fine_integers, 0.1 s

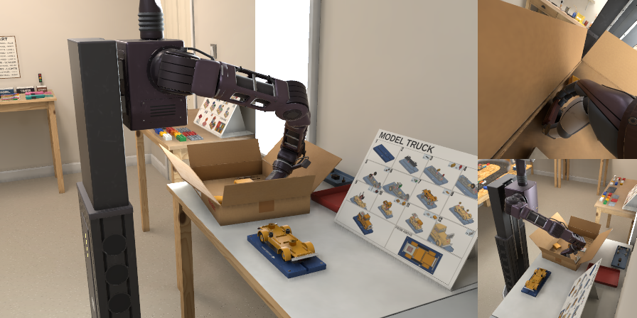R 380 -64 20, 2 -21 -98, -100 -6 0, 42, tips 13 11 105, 20 65 105, 5 65 106, -8 34 55, -18 33 50. Base. Camera -273 -1261 575, 39 88 -28, 91 -41 -1
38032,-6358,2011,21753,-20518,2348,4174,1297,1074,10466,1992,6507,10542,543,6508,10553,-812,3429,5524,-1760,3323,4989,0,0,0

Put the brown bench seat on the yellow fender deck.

38032,-6351,2011,21754,-20517,2347,2661,1297,1574,10366,1992,6307,10442,543,6308,10453,-813,3429,5524,-1789,3327,4938,-22,-3,-3
